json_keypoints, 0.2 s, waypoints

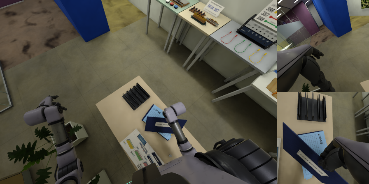R 197 -264 1020, -57 20 -79, 75 -25 -61, 0, tips 16 38 124, 21 51 126, 5 49 124, -12 43 56, -28 40 51. L 576 432 1166, 14 -6 -99, -92 -39 -11, 96, tips 15 12 123, 26 -105 124, 5 -106 125, -16 -106 122, -40 -102 103. Base. Camera 212 -21 1820, 34 -14 -93, -37 -93 0
{"right": {"points": [265.9, -287.9, 1114.9, 189.4, -261.0, 1025.8, 204.4, -266.1, 1013.6], "thumb": [15.9, 38.4, 123.9], "index": [20.7, 50.7, 125.7], "middle": [5.0, 49.2, 124.1], "ring": [-11.8, 42.8, 56.1], "little": [-27.7, 40.1, 50.8]}, "left": {"points": [559.1, 438.7, 1284.5, 522.7, 409.3, 1159.7, 628.9, 454.3, 1172.0], "thumb": [15.0, 12.0, 123.1], "index": [25.9, -105.5, 124.4], "middle": [5.0, -106.2, 125.3], "ring": [-16.1, -106.3, 121.7], "little": [-39.7, -102.0, 103.2]}, "base": [0.0, 0.0, 0.000]}

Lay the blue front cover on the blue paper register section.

{"right": {"points": [265.9, -287.6, 1114.7, 189.0, -260.9, 1026.0, 203.9, -265.9, 1013.8], "thumb": [22.0, 76.4, 102.8], "index": [18.6, 28.5, 115.2], "middle": [5.0, 35.6, 115.7], "ring": [-11.6, 42.4, 56.0], "little": [-27.6, 40.2, 50.9]}, "left": {"points": [558.6, 439.1, 1284.3, 522.2, 409.5, 1159.6, 628.4, 454.5, 1171.8], "thumb": [15.0, 11.9, 123.1], "index": [25.9, -105.4, 124.4]}, "base": [30.1, 13.0, -0.103]}
